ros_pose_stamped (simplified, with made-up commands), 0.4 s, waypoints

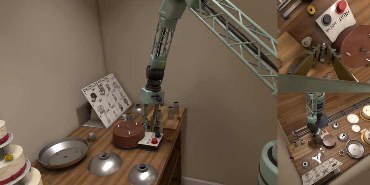R 687 -357 36, 13 12 -98, 73 66 17, 33. Camera 286 708 665, 37 -87 -33, -93 -36 -7
pose: {position: {x: 0.6866, y: -0.3571, z: 0.0364}, orientation: {x: 0.404, y: 0.911, z: 0.079, w: 0.036}}
gripper: {position: 0.0326}

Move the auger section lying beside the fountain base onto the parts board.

pose: {position: {x: 0.6885, y: -0.3563, z: 0.0304}, orientation: {x: 0.401, y: 0.912, z: 0.078, w: 0.038}}
